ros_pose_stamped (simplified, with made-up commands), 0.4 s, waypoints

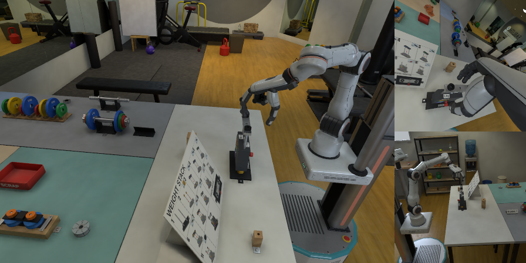R 523 295 316, 3 -2 -100, 86 -51 3, 79, tips 21 16 176, 34 116 178, 9 117 178, -14 57 94, -30 55 85. Base. Camera 690 1161 807, 7 -83 -56, -99 -10 3
pose: {position: {x: 0.5232, y: 0.2950, z: 0.3165}, orientation: {x: 0.868, y: 0.496, z: 0.008, w: 0.014}}
gripper: {position: 0.0790}
thumb: {thumb_x: 0.0213, thumb_y: 0.0162, thumb_z: 0.1763}
index: {index_x: 0.0338, index_y: 0.1164, index_z: 0.1781}
middle: {middle_x: 0.0091, middle_y: 0.1165, middle_z: 0.1777}
ring: {ring_x: -0.0144, ring_y: 0.0567, ring_z: 0.0939}
little: {little_x: -0.0300, little_y: 0.0554, little_z: 0.0846}
base: {forward: 0.0000, left: 0.0000, turn_left: 0.000}

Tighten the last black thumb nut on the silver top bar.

pose: {position: {x: 0.4573, y: 0.2957, z: 0.3549}, orientation: {x: 0.868, y: 0.496, z: 0.005, w: 0.014}}
gripper: {position: 0.0797}
thumb: {thumb_x: 0.0214, thumb_y: 0.0156, thumb_z: 0.1762}
index: {index_x: 0.0337, index_y: 0.1168, index_z: 0.1781}
middle: {middle_x: 0.0090, middle_y: 0.1168, middle_z: 0.1777}
ring: {ring_x: -0.0145, ring_y: 0.0569, ring_z: 0.0938}
little: {little_x: -0.0300, little_y: 0.0559, little_z: 0.0841}
